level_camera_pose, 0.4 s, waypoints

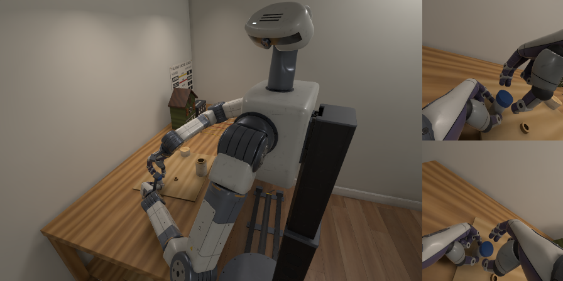R -262 613 763, 0 100 0, -87 0 49, 47, tips 15 16 125, 24 77 126, 6 78 125, -10 40 66, -22 40 59. L -268 675 754, 29 50 82, 94 -1 -33, 16, tips 17 -25 124, 15 -67 125, 7 -45 62, -10 -43 56, -22 -42 51. Base. Camera 711, -1 50 87, 100 1 0
R435653441500600500413500549047t500500500i500500500m500500500r500500500l500500500 L433669439529550582594499467016t500500500i500500500m500500500r500500500l500500500 B500500500

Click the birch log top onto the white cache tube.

R435654441501600500413500549046t500499500 L433669438529550582594499467029t499510500i500490500m500502508r500502505l501502505
